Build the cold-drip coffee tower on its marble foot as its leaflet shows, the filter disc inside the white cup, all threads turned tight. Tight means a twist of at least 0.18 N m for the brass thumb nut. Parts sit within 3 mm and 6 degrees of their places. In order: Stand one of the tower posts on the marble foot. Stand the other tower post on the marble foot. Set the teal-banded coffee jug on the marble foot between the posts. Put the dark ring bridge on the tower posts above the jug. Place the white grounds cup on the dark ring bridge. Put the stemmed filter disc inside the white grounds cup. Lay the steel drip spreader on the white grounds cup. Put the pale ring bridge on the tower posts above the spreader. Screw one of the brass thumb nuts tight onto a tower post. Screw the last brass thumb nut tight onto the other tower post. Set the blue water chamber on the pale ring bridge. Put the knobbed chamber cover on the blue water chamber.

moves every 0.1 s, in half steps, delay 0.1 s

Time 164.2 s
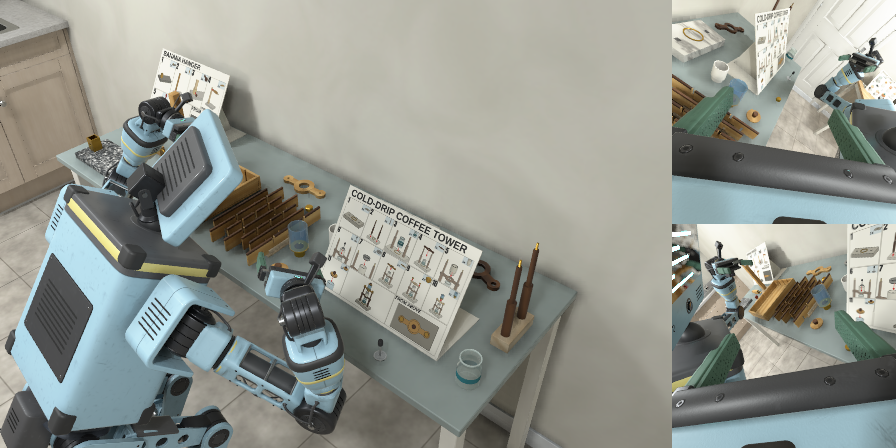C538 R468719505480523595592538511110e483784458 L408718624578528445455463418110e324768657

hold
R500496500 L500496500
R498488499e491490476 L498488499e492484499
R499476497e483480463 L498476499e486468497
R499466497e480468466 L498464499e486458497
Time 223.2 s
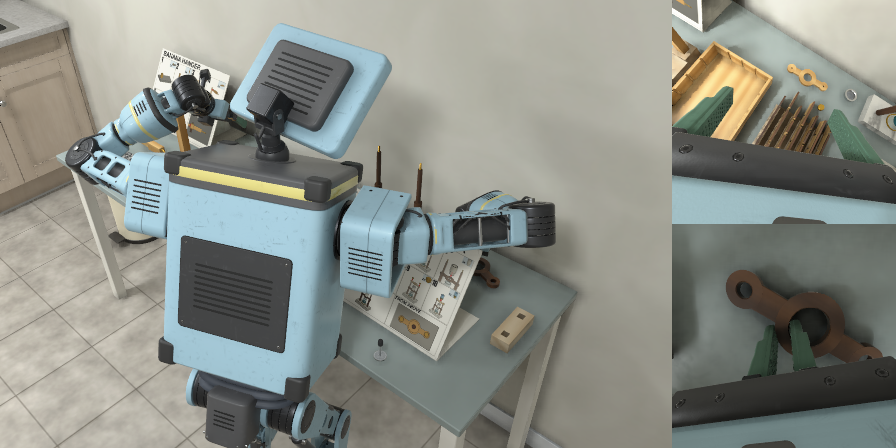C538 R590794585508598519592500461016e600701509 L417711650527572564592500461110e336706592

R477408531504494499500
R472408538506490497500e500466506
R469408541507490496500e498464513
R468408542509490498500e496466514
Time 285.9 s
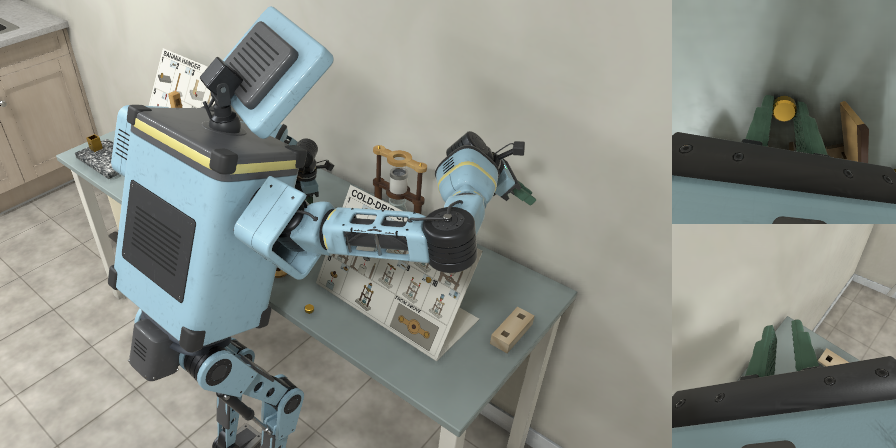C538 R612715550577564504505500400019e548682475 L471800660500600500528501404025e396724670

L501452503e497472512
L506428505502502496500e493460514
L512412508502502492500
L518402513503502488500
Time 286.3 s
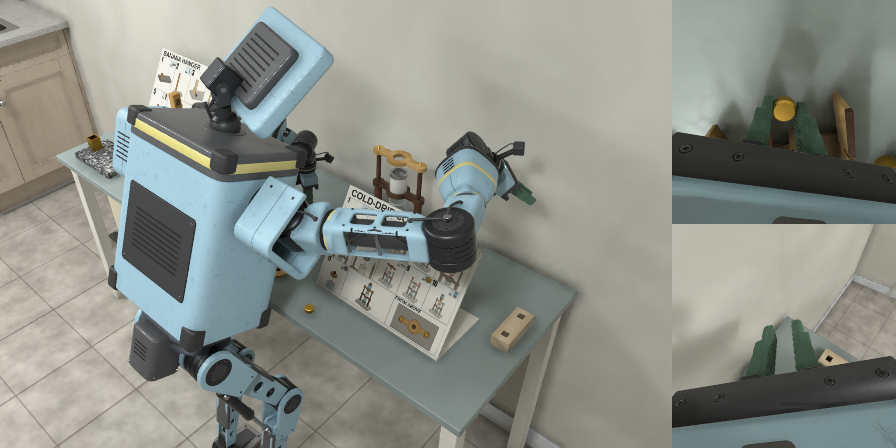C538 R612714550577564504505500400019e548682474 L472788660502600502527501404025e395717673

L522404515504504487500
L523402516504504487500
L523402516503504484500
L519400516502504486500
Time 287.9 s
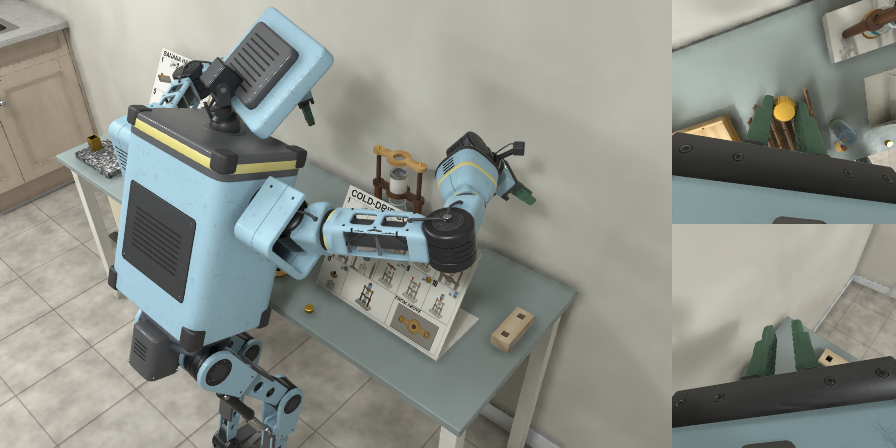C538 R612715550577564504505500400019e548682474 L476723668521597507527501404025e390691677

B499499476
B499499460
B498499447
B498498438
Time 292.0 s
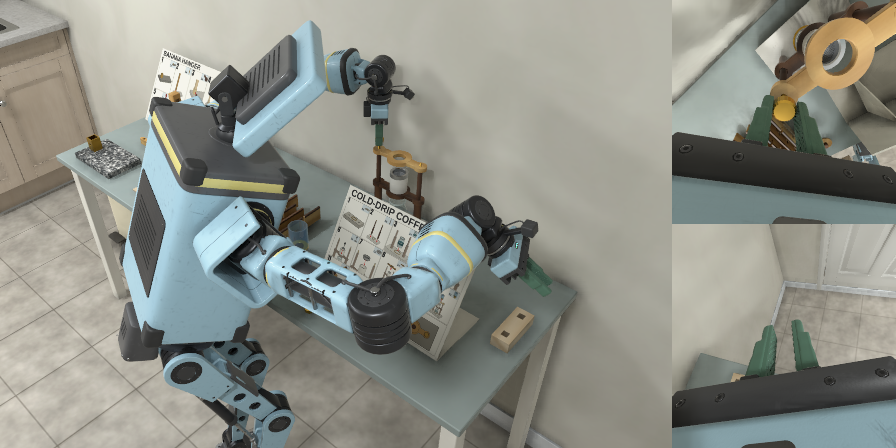C538 R600714473573564474466500406019e512682427 L526728642500600500493500400025e454686668

L500504500
hold
hold
hold
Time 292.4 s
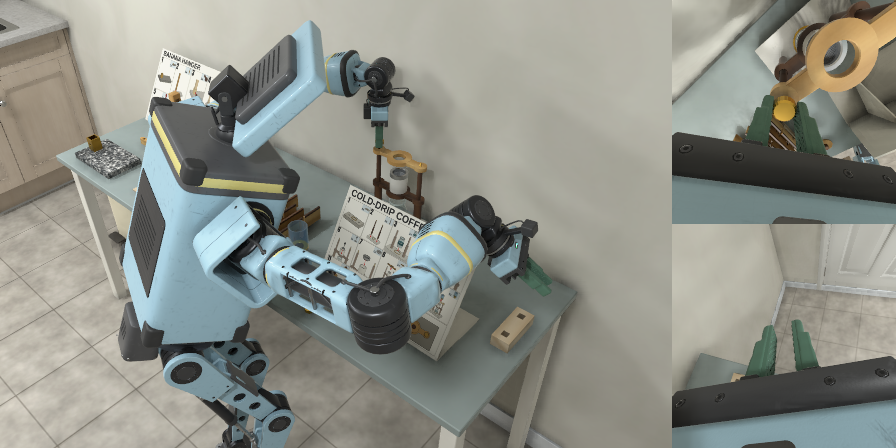C538 R600714473573564474466500406019e512682427 L526729642500600500493500400025e454686668

L500504500
L500508500500500502500
L500510500
L500508500
hold
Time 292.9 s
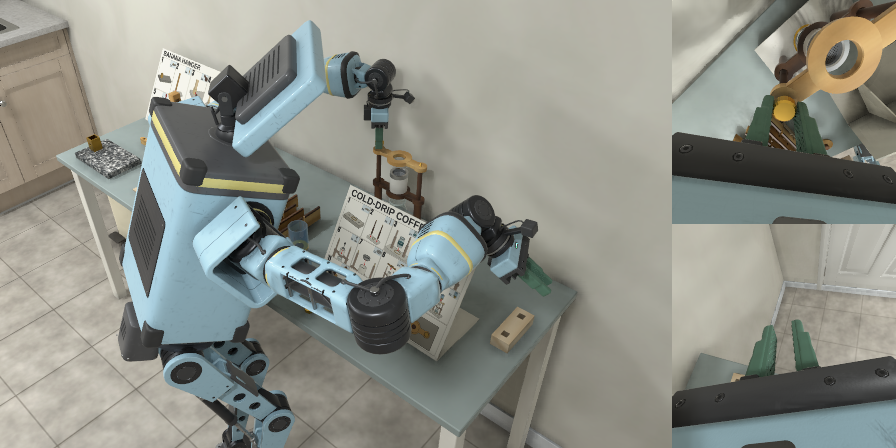C538 R600715473573564474466500406019e512682427 L526730642499600500493500400025e454687668

hold
L500500500500546500500
L500500500500592500500
L500500498500606500500
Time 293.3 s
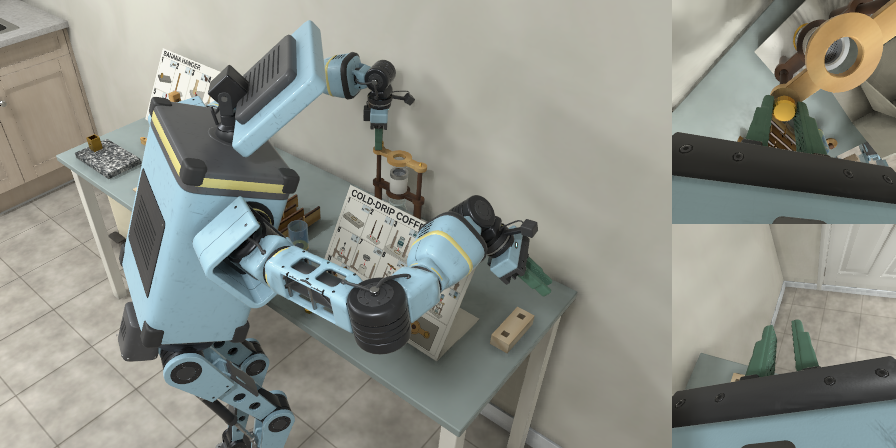C538 R600715473573564474466500406019e512682427 L526730642499600501470501405025e454688668

L500500498498606500500
L500500500498608500500e500500500
L500500500498608500500
L500500498498608500500
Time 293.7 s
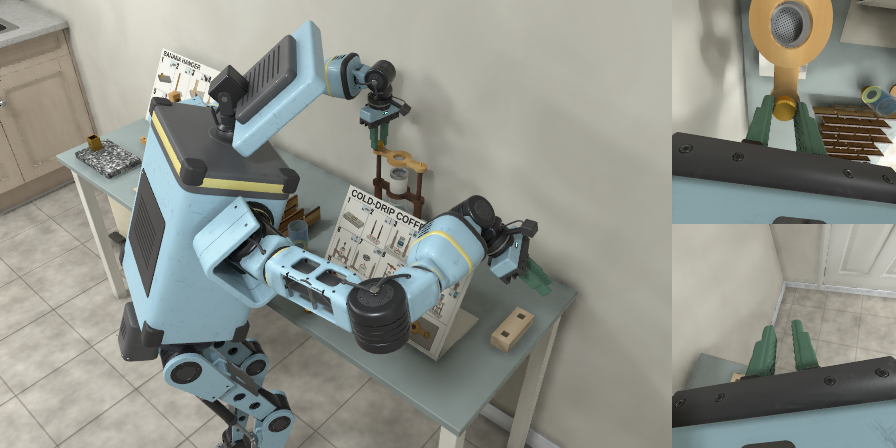C538 R600714473573564474466500406019e512682427 L526730642499600501410500456025e454688668

L500500498498608500500
L500500500498610500500
L500500500500608500500e498496500
L500500500500608500500
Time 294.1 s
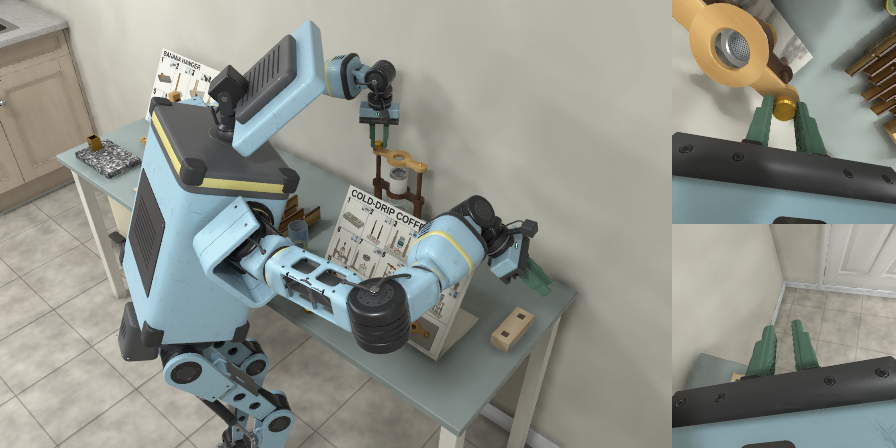C538 R600715473573564474466500406019e512682427 L526731642499600501407499536025e454688668

L500500500498608500500
L500500500498608500500
L500500498500606500500
L500500498500608500500
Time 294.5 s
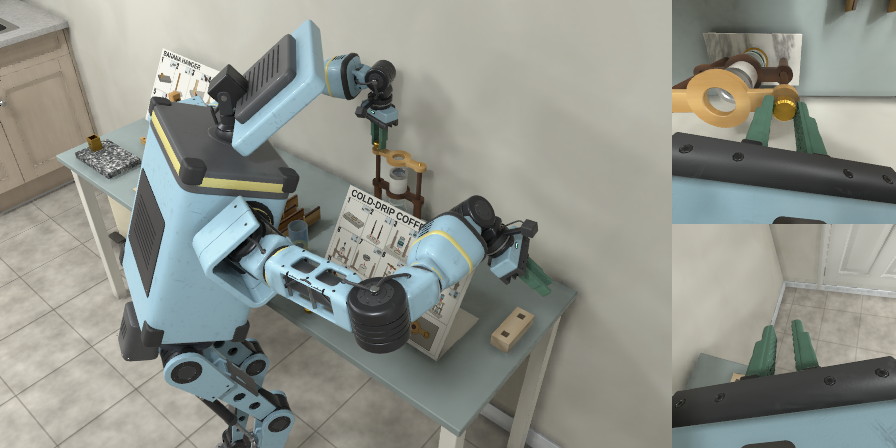C538 R600715473573564474466500406019e512682427 L526731642499600501462499592025e454689667

L500500500498602500510
L500500500498566500508
L498500500500520500500
L498500500500466500500
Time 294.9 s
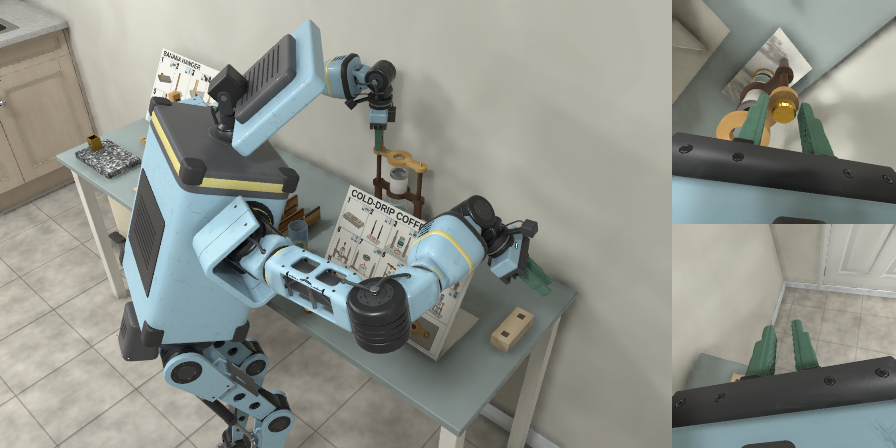C538 R600714473573564474466500406019e512682427 L526731642499600501520499598033e454689667

L500500500500422500500
L500500500500402500500e500492500
L500500500500400500500
L500500500500400500500
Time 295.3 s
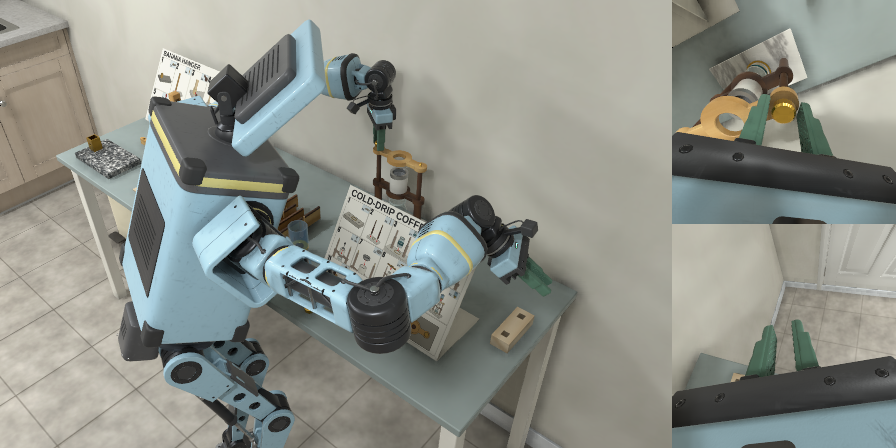C538 R600715473573564474466500406019e512682427 L526731642499600501464499593033e454688668

L500500500500400500500
L500500500500398500500
L500500500500398500500
L500500500500398500500
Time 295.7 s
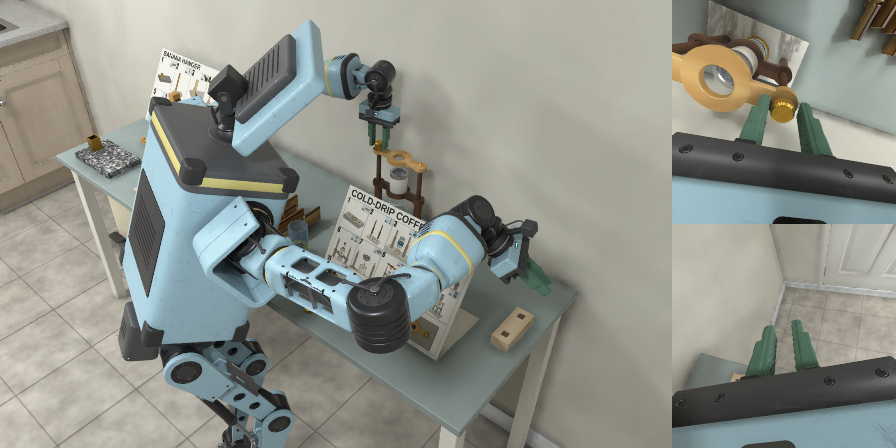C538 R600714473573564474466500406019e512682427 L526731642499600501409499542033e454689668

L500500500500400500500
L500500500500400500500
L500500500500400500500e500492500
L500500500500400500500
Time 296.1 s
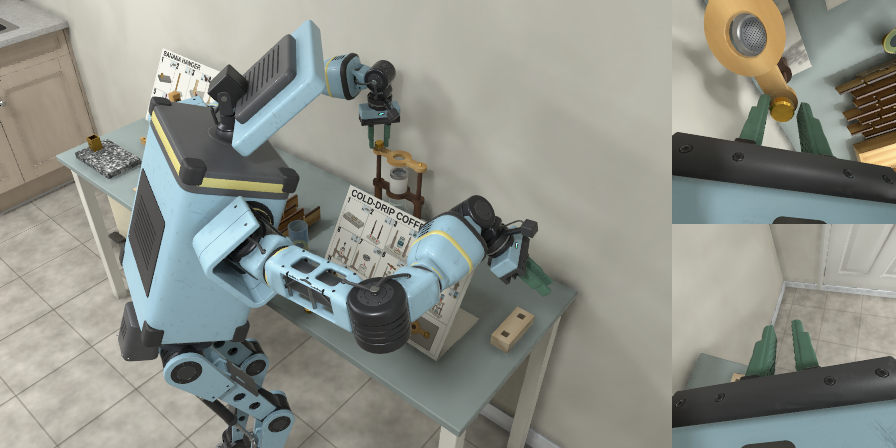C538 R600714473573564474466500406019e512682427 L526731642499600500405499468033e454688668

L500500500500400500500
L500500500500400502500
L500500500500406502500
L500500500502440500500
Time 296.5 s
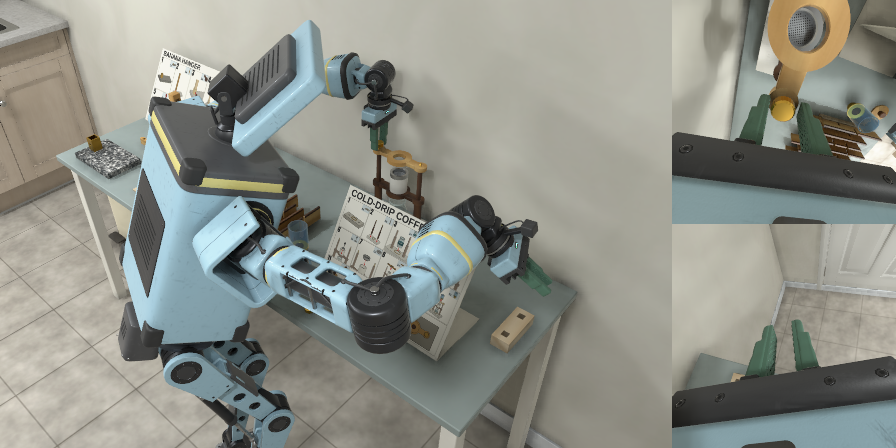C538 R600714473573564474466500406019e512682427 L526730642499600500453500412033e454688668

hold
hold
hold
hold
L502500502500500500488
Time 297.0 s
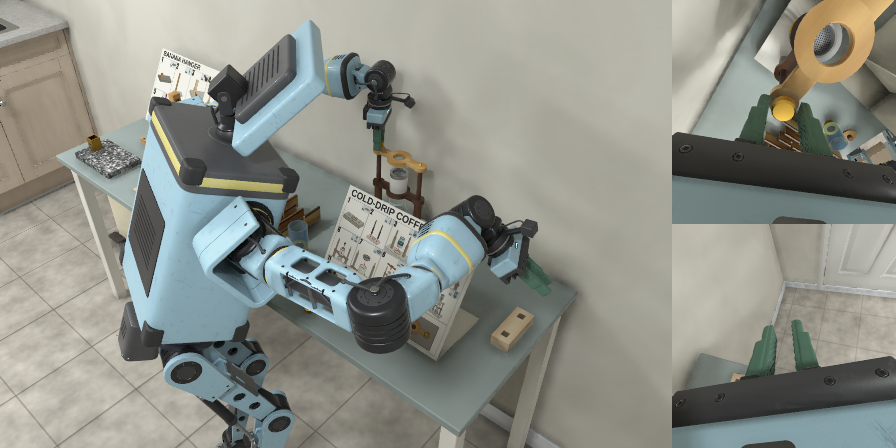C538 R600714473573564474466500406019e512682427 L526731642499600501469501405033e454688668

L502500502500496500500
L500500500500500500500
L500500500500538500500
L500500500498580500500
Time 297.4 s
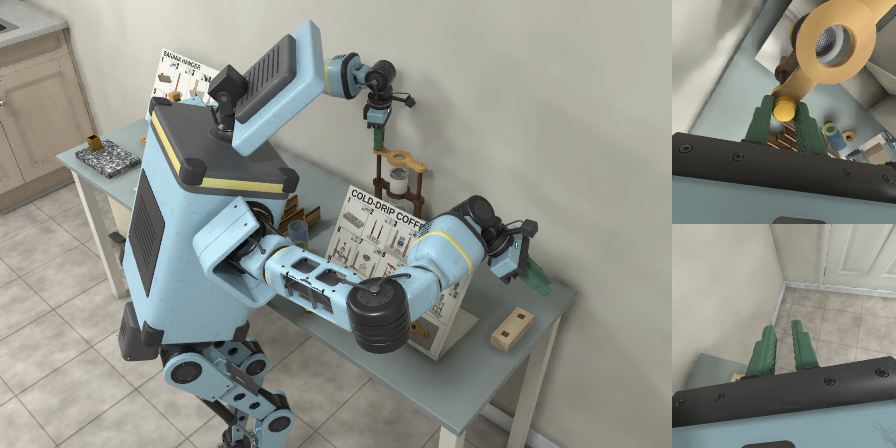C538 R600714473573564474466500406019e512682427 L526731642499600501466501406026e454688667

L500500500498598500492
L500500500500600500500
L500500498500602500500e498494500
L500500498500600500504
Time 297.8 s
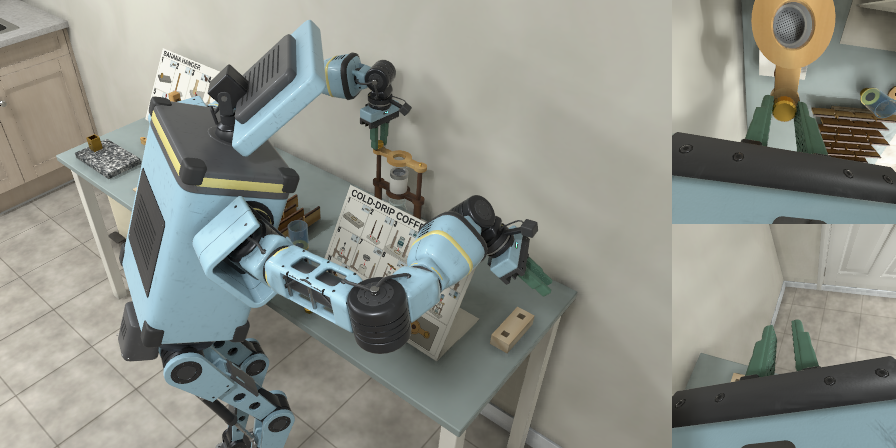C538 R600714473573564474466500406019e512682427 L526731642499600501412500453025e454688667

L500500500500600500500
L500500500498602500500
L500500500498602500500
L500500500500600500500
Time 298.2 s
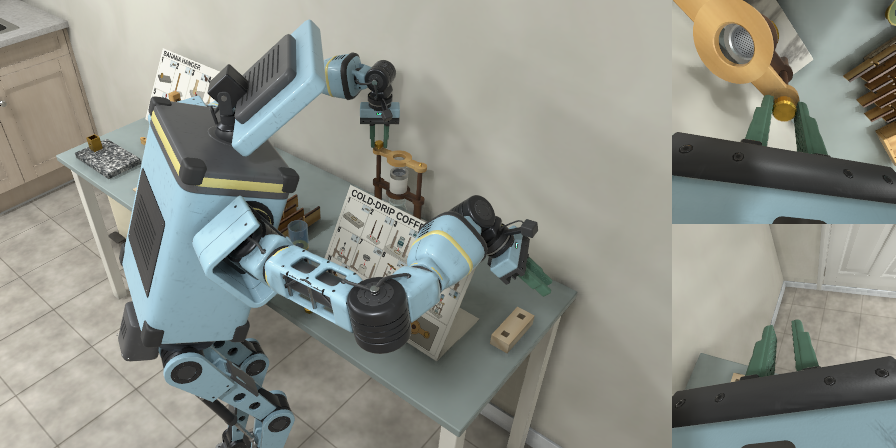C538 R600715473573564474466500406019e512682427 L526731642499600501404499527025e454688668

L500500500500600500500
L500500500500600500500
L500500500500602500500
L500500500500602500500
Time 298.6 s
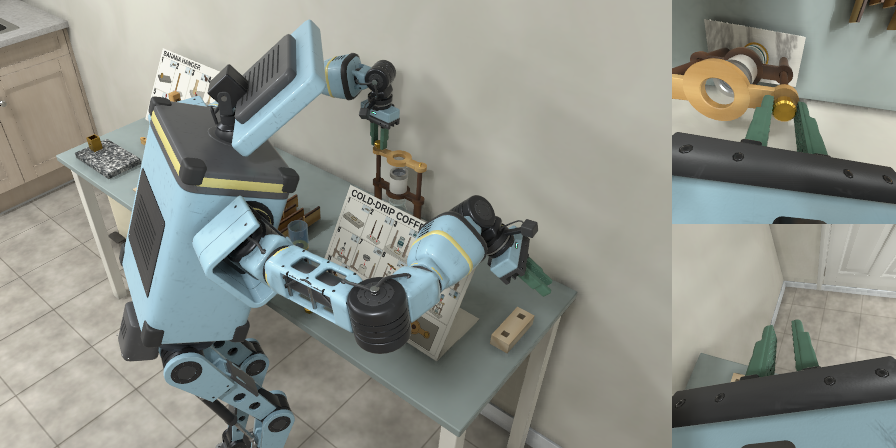C538 R600715473573564474466500406019e512682427 L526731642499600501448499586025e454689667

L500500500500600500500
L500500500500594500510e496496502
L498500500500562500508
L500500500500520500500
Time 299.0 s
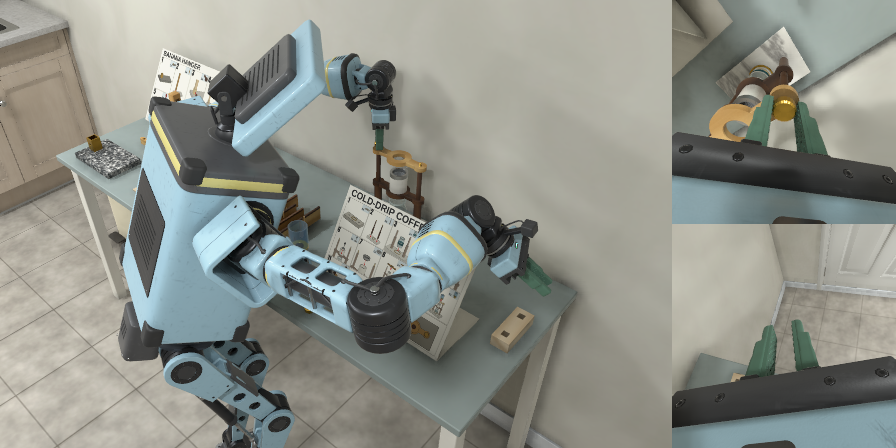C538 R600715473573564474466500406019e512682427 L526731642499600501516499599035e454689668

L500500500500466500500
L500500500500420500500
L500500500500402500500
L500500500500400500500
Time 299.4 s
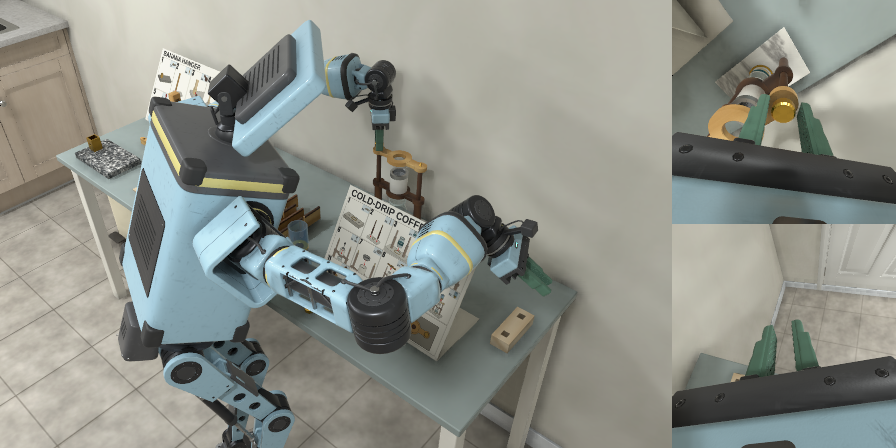C538 R600714473573564474466500406019e512682427 L526731642499600501482499598033e454689668

L500500500500398500500
L500500500500400500500
L500500500500400500500
L500500500500398500500e500492500
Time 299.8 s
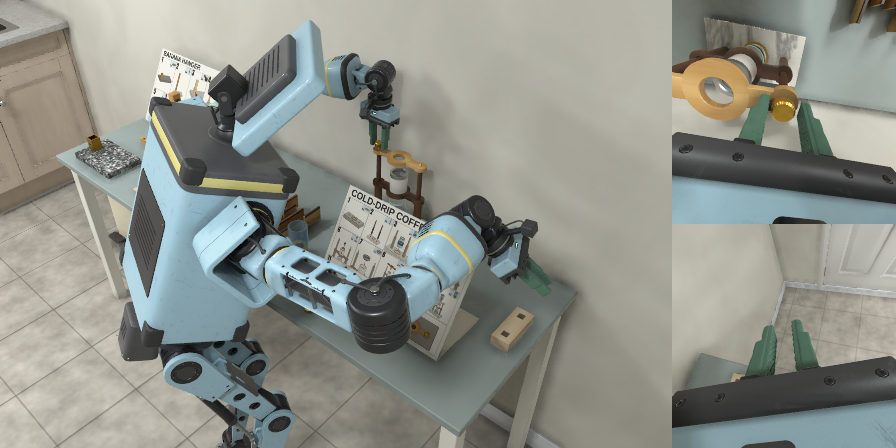C538 R600714473573564474466500406019e512682427 L526731642499600501419499559033e454689668

L500500500500398500500
L500498500500400500500
L500500500500400500500
L500500500500400500500
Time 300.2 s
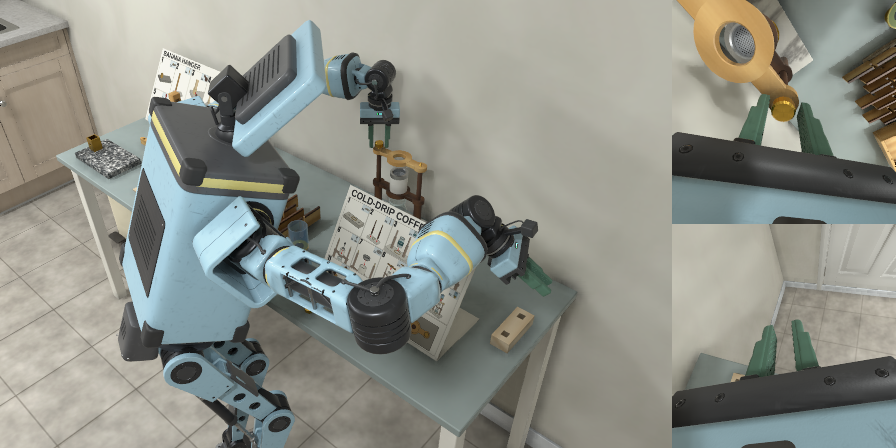C538 R600714473573564474466500406019e512682427 L526730642499600501401499487033e454688668

L500500500500398500500
L500500500500398500500
L500500500500398500500
L500500500500406500487
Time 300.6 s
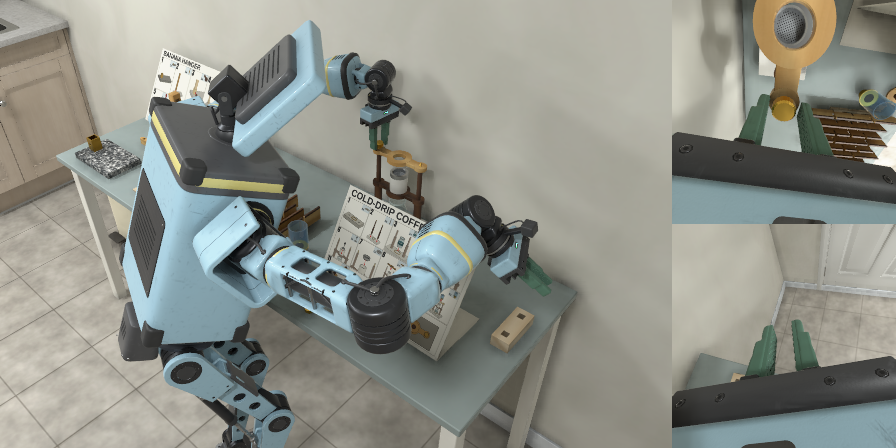C538 R600714473573564474466500406019e512682427 L526731642499600501438500422033e454688668

L500500500500438500500
L500500500500480500500
L500500500500536500500e498492500
L500500500500580500500
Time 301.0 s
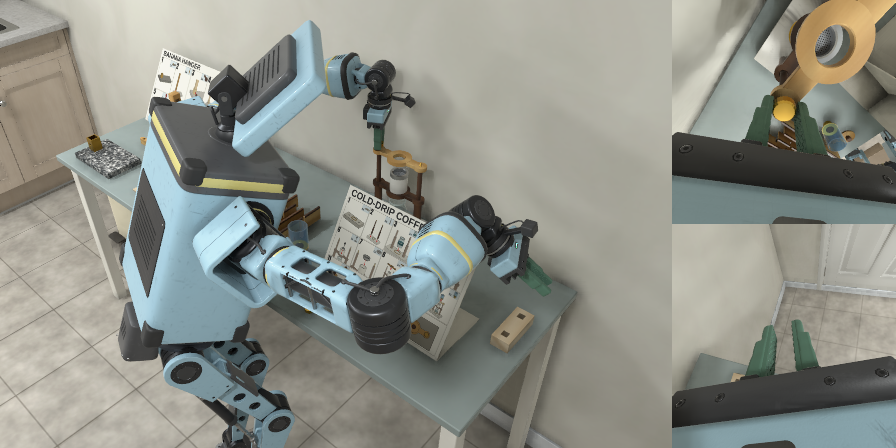C538 R600714473573564474466500406019e512682427 L526730642499600501466500406025e454687668

L500500500500598500493
L500500500500602500504
L500500500500600500500
L500500500500600500500
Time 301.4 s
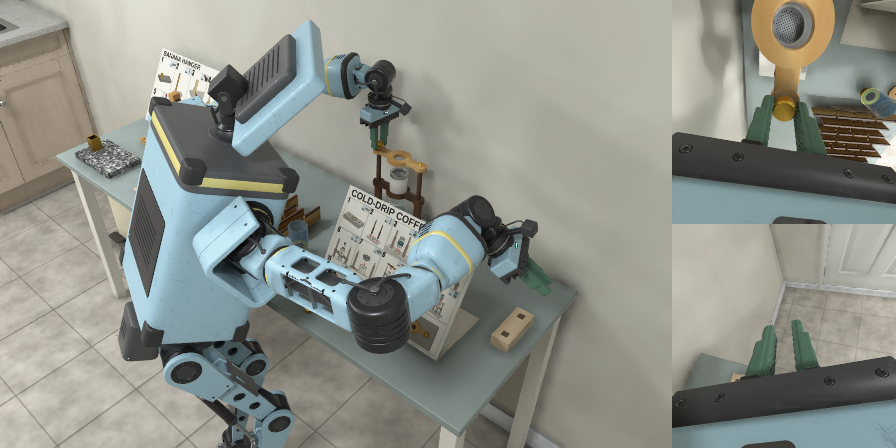C538 R600715473573564474466500406019e512682427 L526731642499600501412500453025e454688668

L500500500500600500500
L500500500500602500500
L500500500500600500500
L500500500500600500500
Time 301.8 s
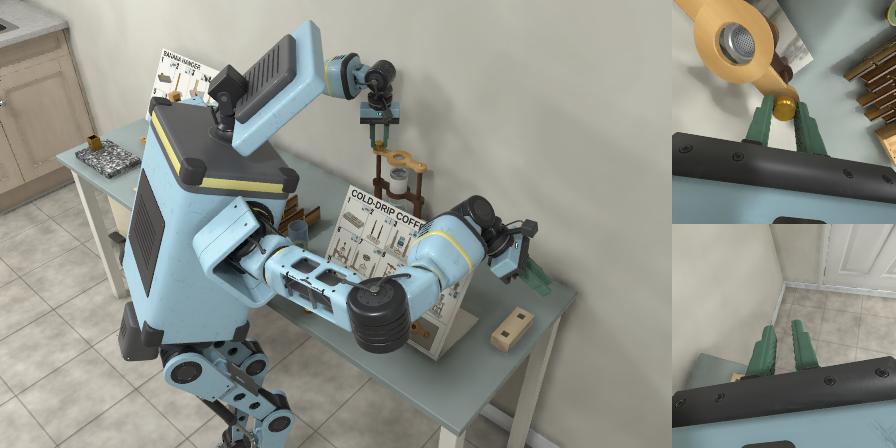C538 R600715473573564474466500406019e512682427 L526731642499600501404499527025e454689667

L500500500500602500500
L500500500500602500500e500496500
L498500500500600500500
L498500500500600500500
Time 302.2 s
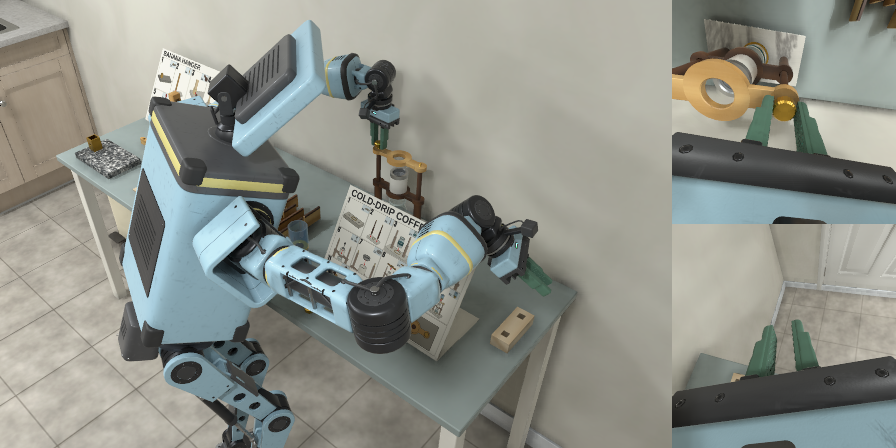C538 R600715473573564474466500406019e512682427 L526731642499600501449499586025e454689668

L500500500500602500500
L500500500500594502500
L500500500500558502500
hold
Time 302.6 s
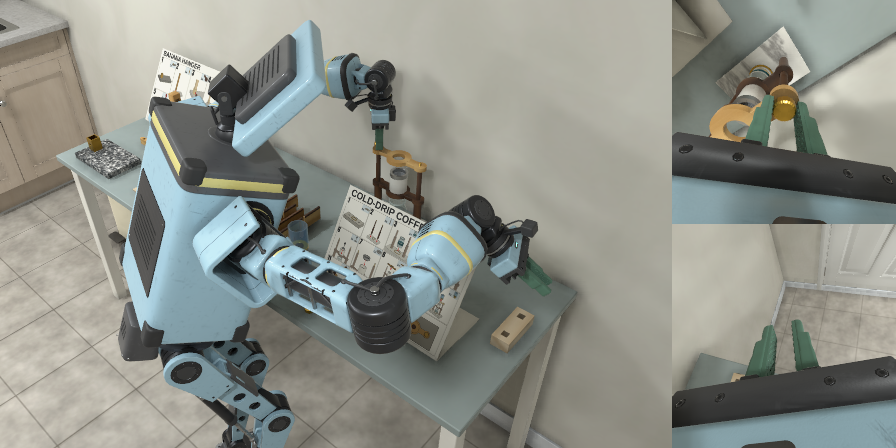C538 R600714473573564474466500406019e512682427 L526731642499600501516499599025e454689667

hold
hold
L500500500498504500510
L500500500498500500508
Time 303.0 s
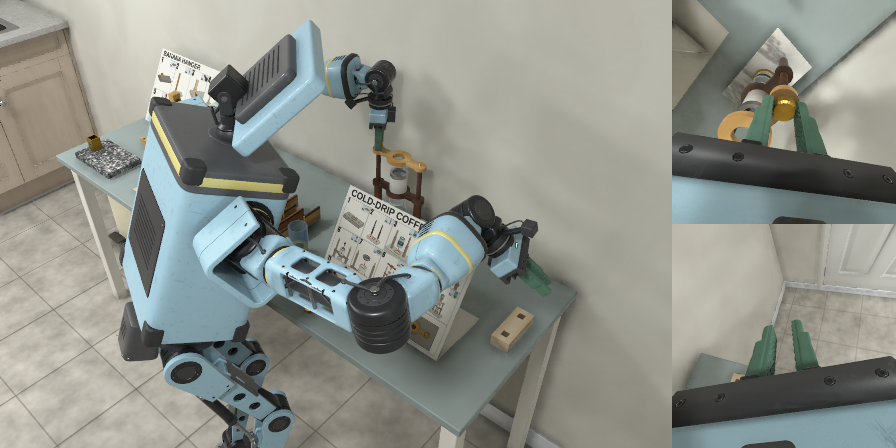C538 R600714473573564474466500406019e512682427 L526731642499600501520499598025e454689667

L500500500500462500500
L500500500500420500500
L500500498500402500500e500492500
L500500500500400500500
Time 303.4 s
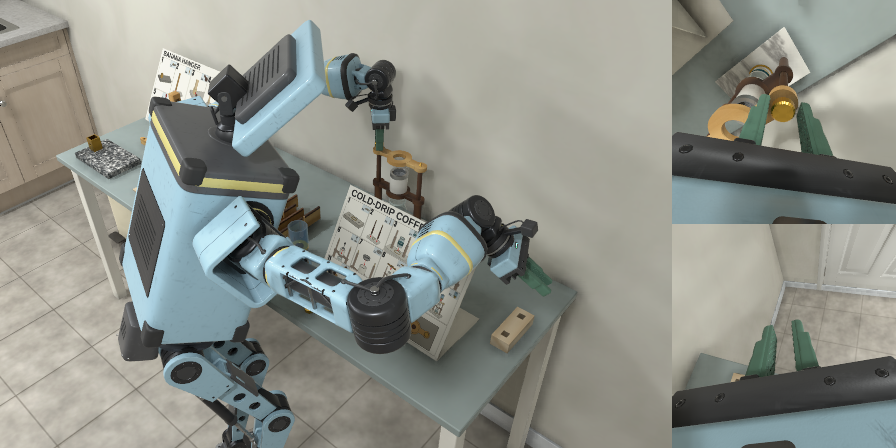C538 R600715473573564474466500406019e512682427 L526731642499600500482499598033e454689668

L500500500500400500500
L500500500500400500500
L500500500500400500500
L500500500500398500500
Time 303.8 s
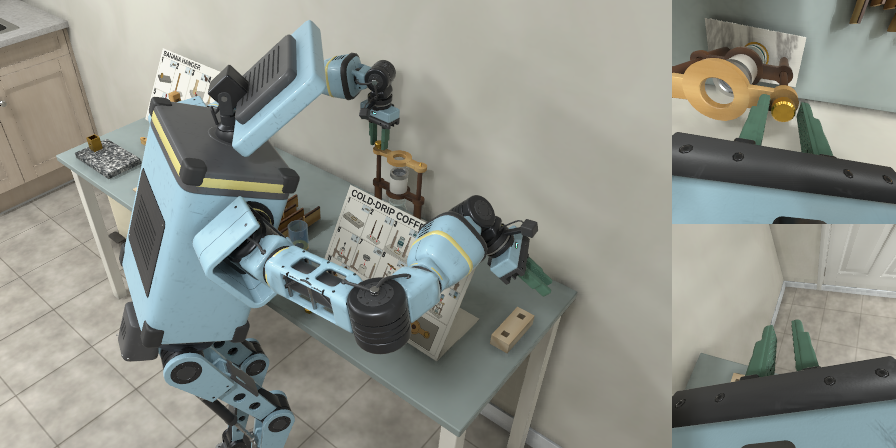C538 R600714473573564474466500406019e512682427 L526731642499600501419499559033e454688668

L500500500500398500500
L500500500500400502500
L500500500500400502500
L500500500500400500500
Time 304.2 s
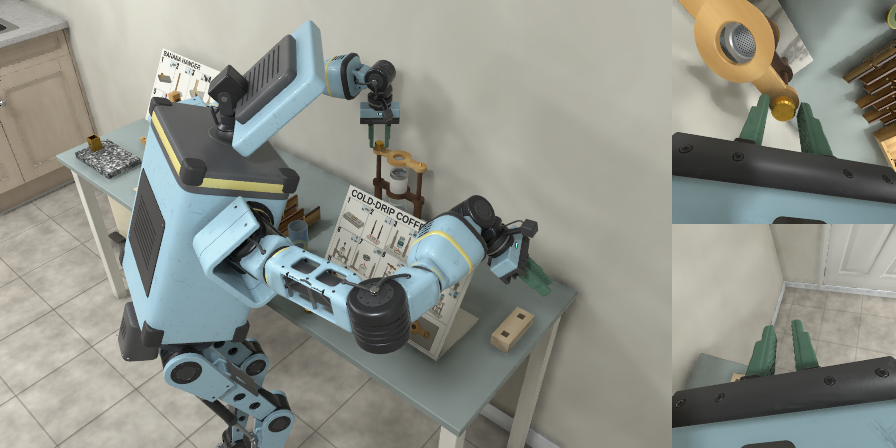C538 R600714473573564474466500406019e512682427 L526731642499600501401499487033e454689667

L500500500500398500500e496492502
L500500500500400500500
L500500500500400500500
L500500500500406500500
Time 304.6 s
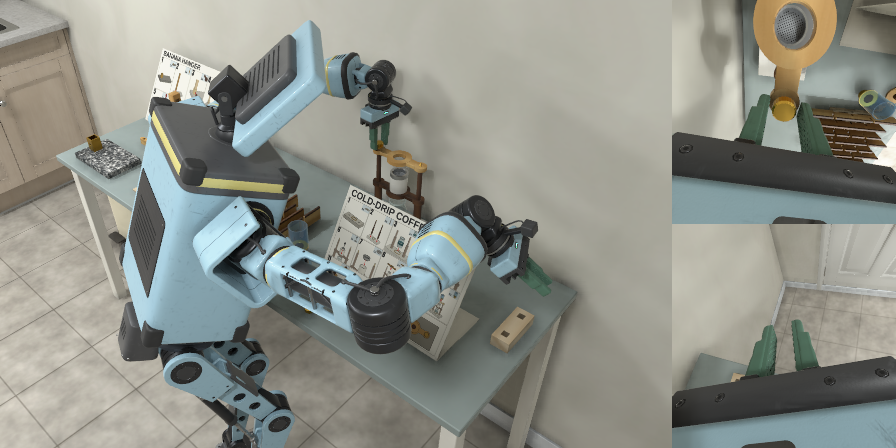C538 R600714473573564474466500406019e512682427 L526731642499600500438500422033e454688668

L500500500500442500500
L500502500500480500487
L500502500500494500500
L500500500502502500500
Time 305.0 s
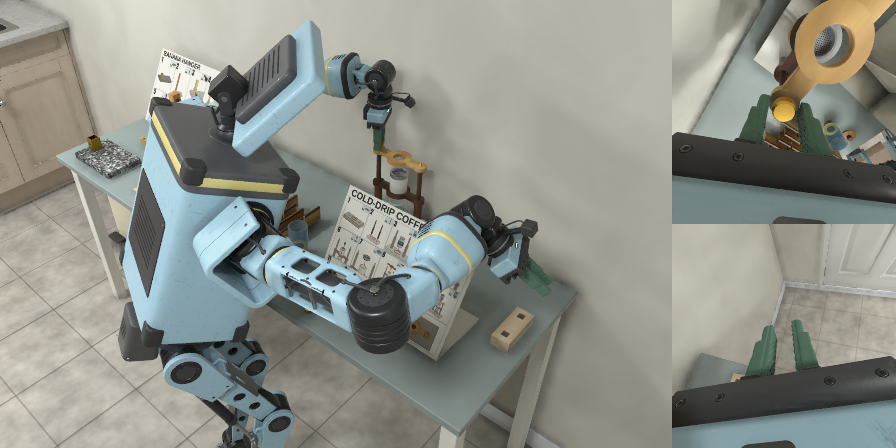C538 R600714473573564474466500406019e512682427 L526731642499600500469500405026e454688668

L500500500500538500500
L500500500500578500500
L500500500500598500493
L500500500500602500500
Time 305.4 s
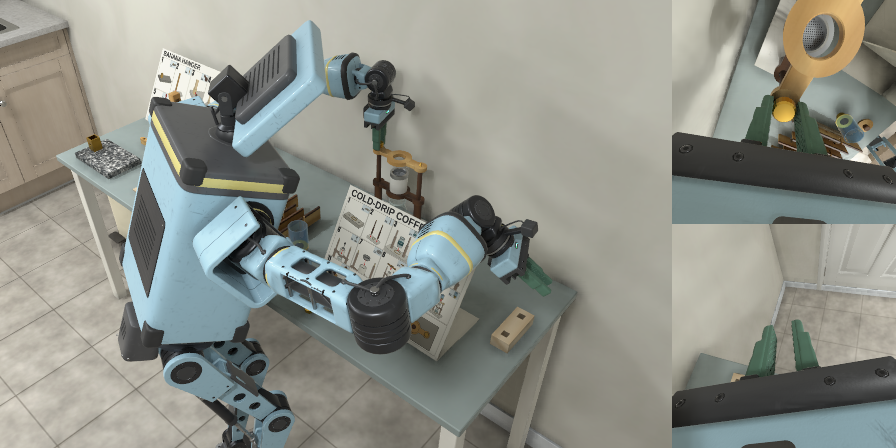C538 R600714473573564474466500406019e512682427 L526731642499600501436500423025e454688668

L500500500500602500504
L500500500500600500500
L500500500500600500500e498496500
L500500500500600500500
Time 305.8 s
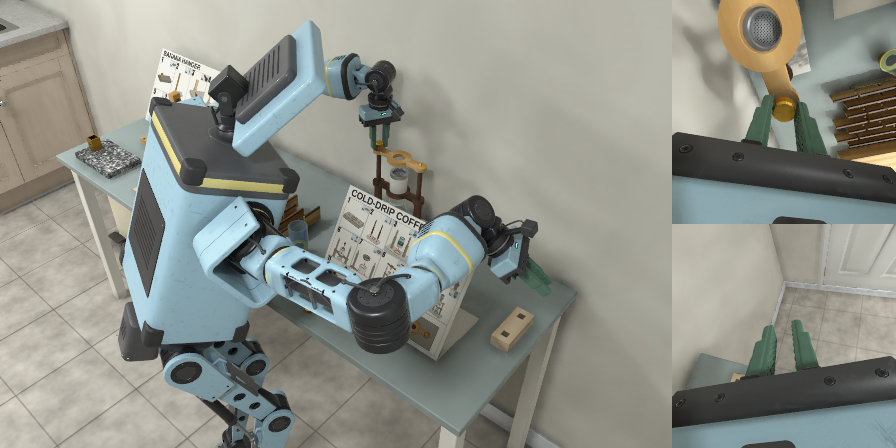C538 R600714473573564474466500406019e512682427 L526731642499600501401499488025e454688667

L500500500500602500500
L500500500500602500500
L500500500500600500500
L498500500498600500500
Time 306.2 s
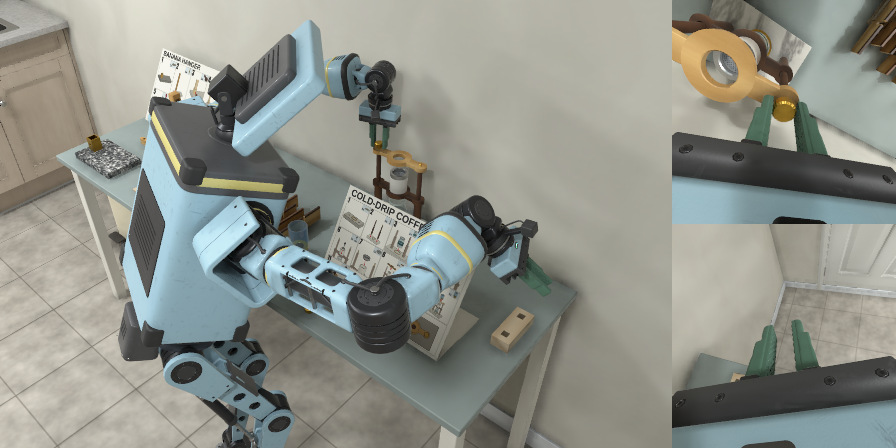C538 R600715473573564474466500406019e512682427 L526731642499600501420499561025e454689667

L498500500498602500500
L500500500500602500500
L500500500500600500500
L500500500500594500510e500494500
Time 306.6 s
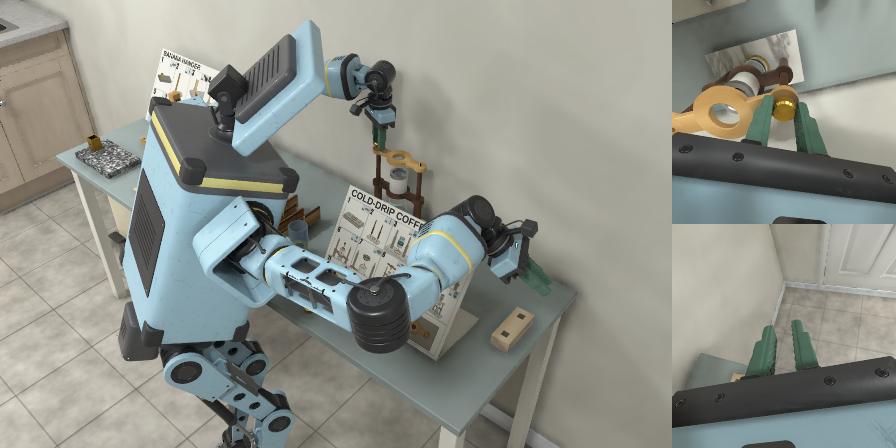C538 R600714473573564474466500406019e512682427 L526731642499600501484499599025e454690667

L500500500500562500508
L500500500500518500500
L500500500500464500500
L500500500500422500500
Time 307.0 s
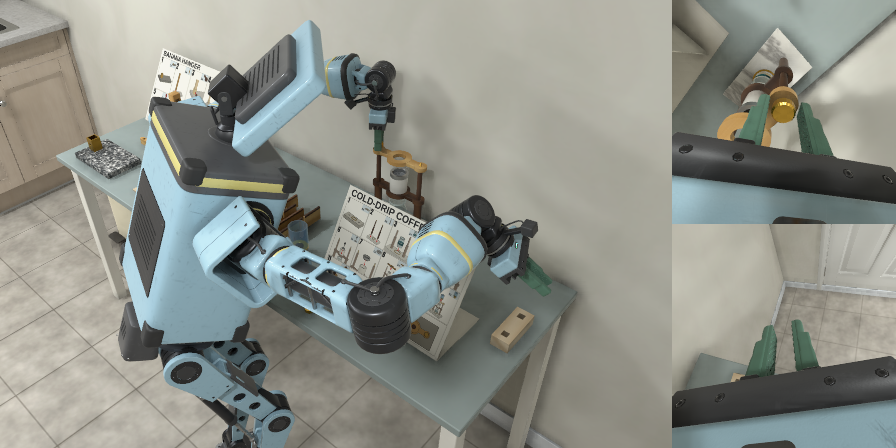C538 R600714473573564474466500406019e512682427 L526731642499600501516499599033e454689668

L500500500500402500500
L500500500500400500500
L500500500500398500500
L500500500500400500500
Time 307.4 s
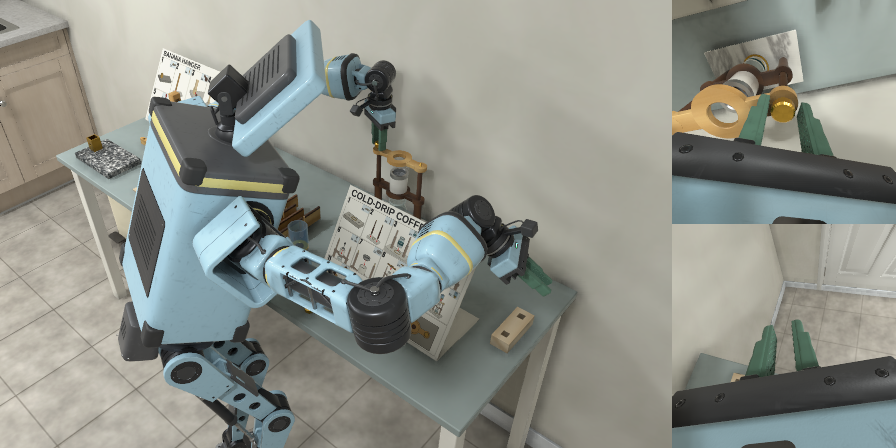C538 R600714473573564474466500406019e512682427 L526731642499600501447499585033e454689668

L500500500500400500500
L500500500500398500500
L500500500500400500500e500492500
L500500500500400500500
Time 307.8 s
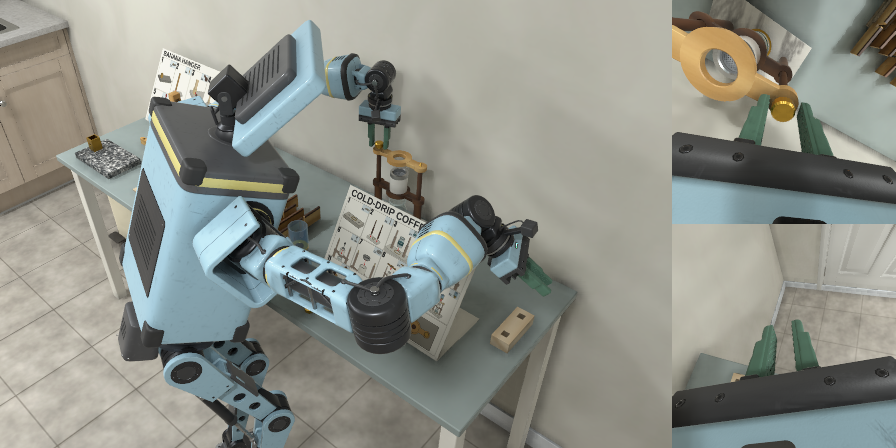C538 R600715473573564474466500406019e512682427 L526731642499600501403499524033e454688668

L500498500500400500500
L500500500500400500500
L500500500500398500500
L500500500500400500500
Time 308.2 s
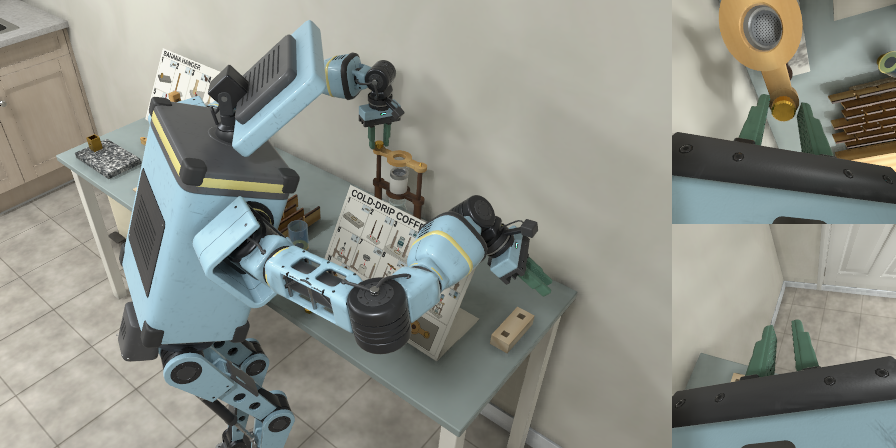C538 R600714473573564474466500406019e512682427 L526731642499600501413500451033e454688668

L500500500500400500500
L500500500500406500500
L500500500500442500500
L500500500500480500500
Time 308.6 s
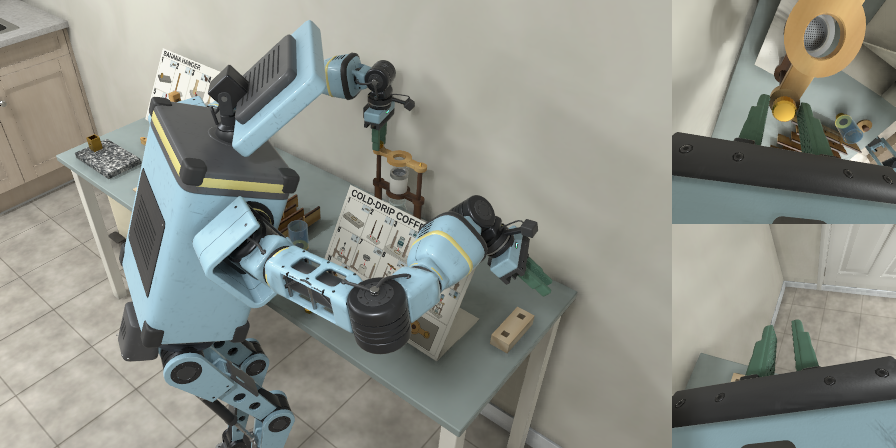C538 R600714473573564474466500406019e512682427 L526731642499600500465500406033e454688668

hold
hold
L500500500500496500487
L500500500500500500500
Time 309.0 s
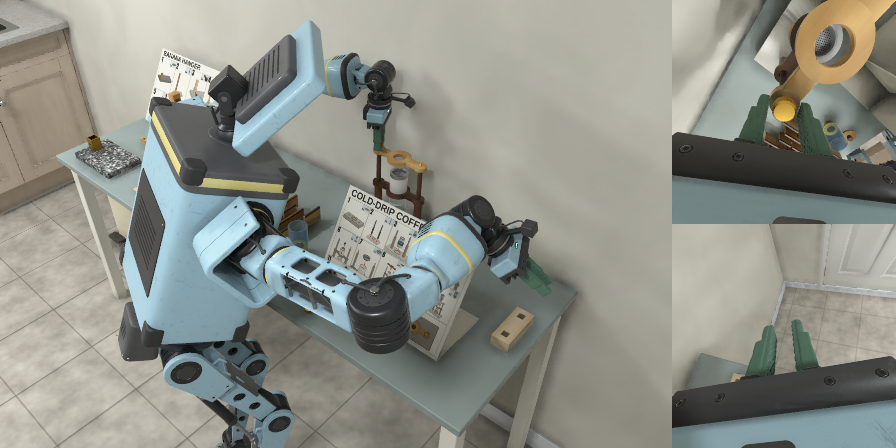C538 R600714473573564474466500406019e512682427 L526731642500600500470500405029e454688668

L500500500500538500500
L500500500500580500500e498494500
L500500500500598500500
L500500500500600500493
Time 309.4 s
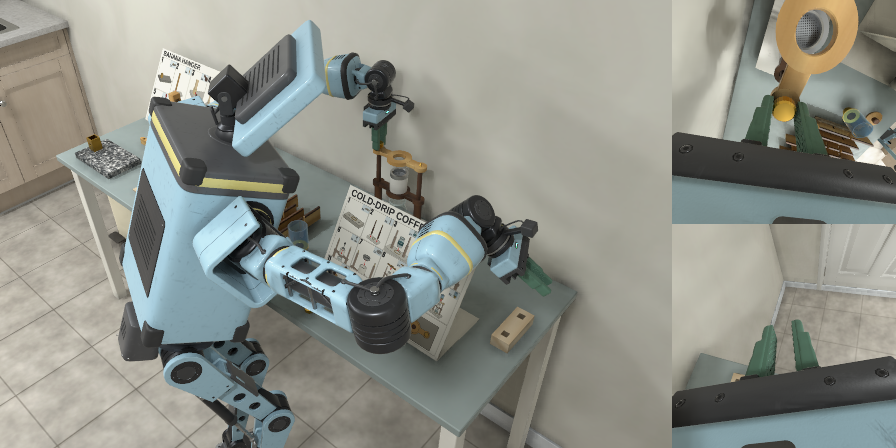C538 R600714473573564474466500406019e512682427 L526731642499600501429500430025e454687668

L500500500500600500504
L500500500500600500500
L500500500500602500500
L500500500500602500500
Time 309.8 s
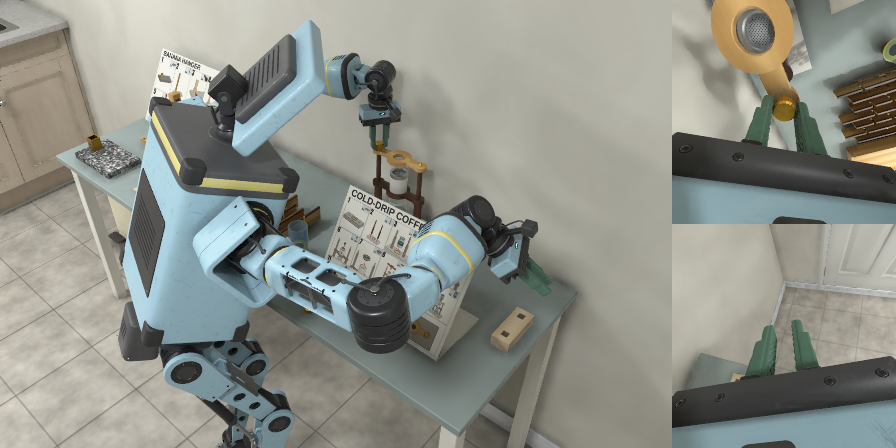C538 R600715473573564474466500406019e512682427 L526731642499600501400499498025e454688668

L500500500500602500500
L500500500500600500500
L500500500500600500500
L500500500500600500500
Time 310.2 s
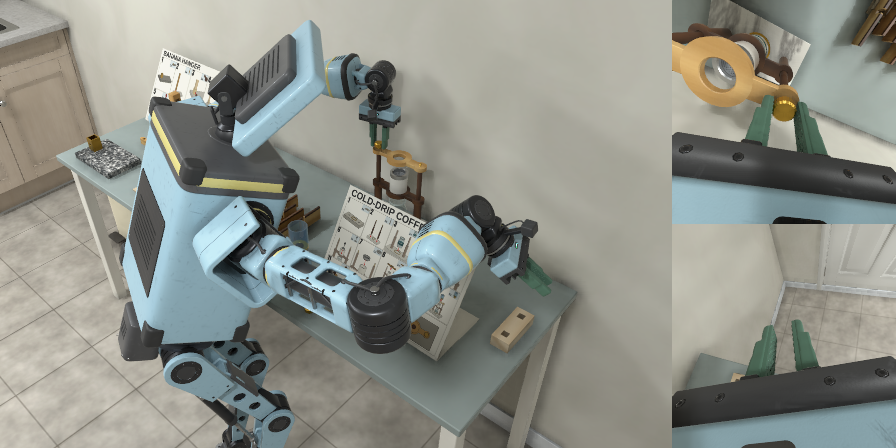C538 R600714473573564474466500406019e512682427 L526731643499600501427499568025e454689667

L498500500500600500500e498496502
L498500500498602500500
L500500500498602500500
L500500500500594500510
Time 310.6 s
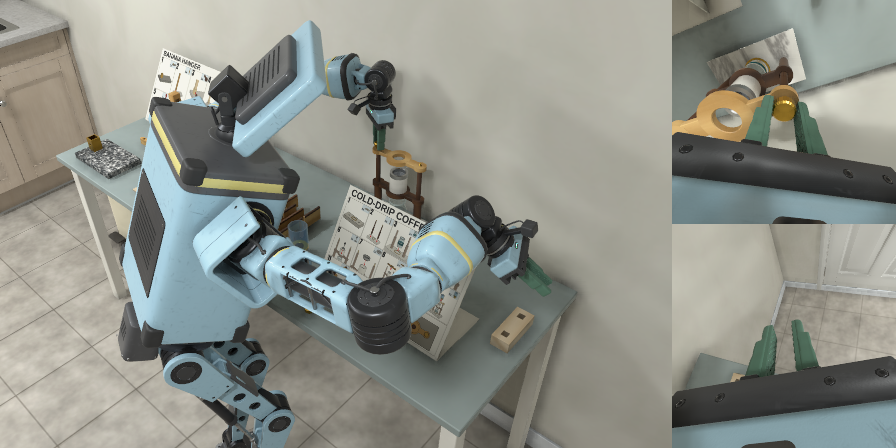C538 R600714473573564474466500406019e512682427 L526731643499600501494499600025e454689668

L500500498500562500508
L500500498500520500500
L500500500500464500500
L500500500500420500500
